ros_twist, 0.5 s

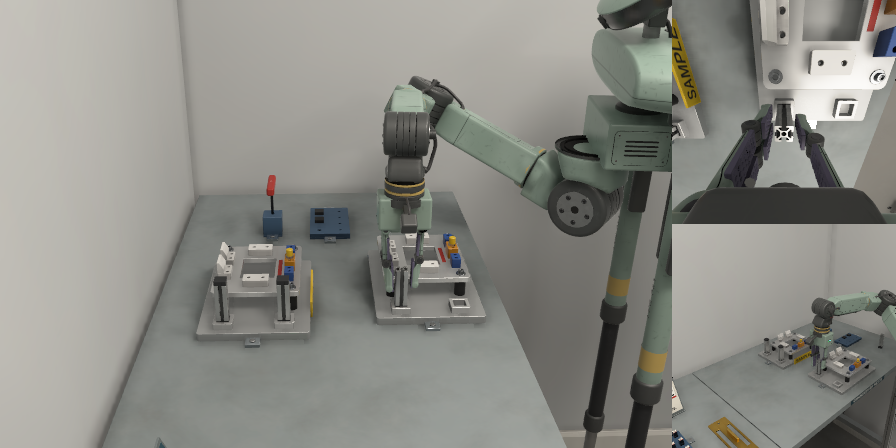R 556 224 78, 0 1 -100, -99 -14 0, 29. Base. Camera 527 1350 669, 11 -91 -40, -99 -12 -1

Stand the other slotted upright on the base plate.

twist: {linear: {x: -0.001, y: -0.017, z: 0.086}, angular: {x: 0.00, y: 0.00, z: 0.01}}
gripper: {position: 0.036}
cmd_vel: {linear: {x: 0.000, y: 0.000}, angular: {z: 0.000}}
